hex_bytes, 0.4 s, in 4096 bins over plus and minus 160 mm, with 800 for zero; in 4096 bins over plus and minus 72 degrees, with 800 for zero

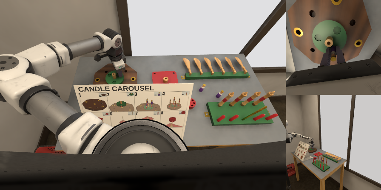R -130 599 487, -1 100 0, -44 -1 90, 18. Base. Head -2 60. Camera 662, 0 87 50, 100 0 0

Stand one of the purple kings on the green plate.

7FF801805800800800B73800800800800800
